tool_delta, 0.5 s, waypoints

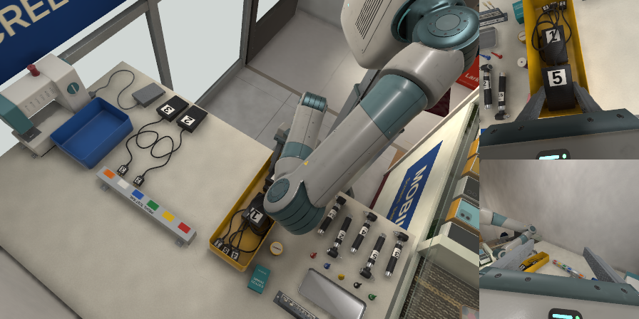R -198 439 809, 9 13 -99, -99 14 -7, 128. L 198 897 446, -17 92 -36, -83 6 55, 69. Camera 966, 5 87 48, 100 -6 0

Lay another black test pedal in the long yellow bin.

R500500501500500500500 L493499514494503498490
